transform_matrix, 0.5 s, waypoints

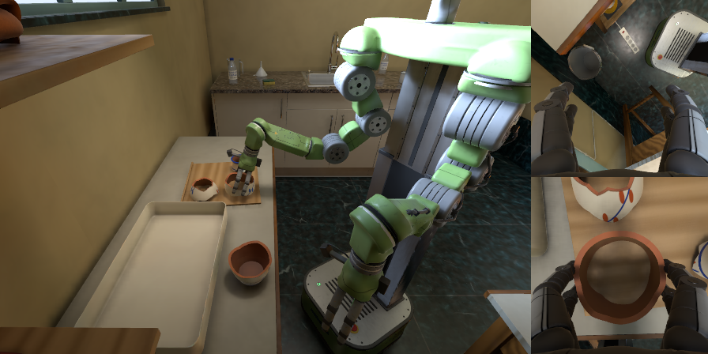R 441 -388 58, 28 -16 -95, -50 -87 0, 113, tips 20 -65 147, 18 65 147, -18 64 147, -18 -65 147. L 464 269 146, 0 -1 -100, -94 -33 0, 126, tips 18 74 147, 18 -74 147, -18 -74 147, -18 74 147. Base. Camera 773 451 701, -39 -73 -57, -88 48 -1
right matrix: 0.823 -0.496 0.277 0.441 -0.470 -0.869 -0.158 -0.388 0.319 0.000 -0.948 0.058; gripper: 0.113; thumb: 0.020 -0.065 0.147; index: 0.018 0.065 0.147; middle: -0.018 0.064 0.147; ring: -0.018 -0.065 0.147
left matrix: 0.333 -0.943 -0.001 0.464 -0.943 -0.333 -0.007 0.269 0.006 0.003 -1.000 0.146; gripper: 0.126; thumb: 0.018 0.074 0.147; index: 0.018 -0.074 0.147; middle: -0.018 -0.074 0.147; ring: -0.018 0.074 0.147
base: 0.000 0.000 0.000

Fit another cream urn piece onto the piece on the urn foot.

right matrix: 0.823 -0.495 0.279 0.444 -0.469 -0.869 -0.159 -0.376 0.321 0.000 -0.947 0.128; gripper: 0.098; thumb: 0.019 -0.034 0.149; index: 0.018 0.018 0.146; middle: -0.018 0.017 0.146; ring: -0.018 -0.017 0.146
left matrix: 0.333 -0.943 -0.001 0.463 -0.943 -0.333 -0.006 0.269 0.005 0.003 -1.000 0.146
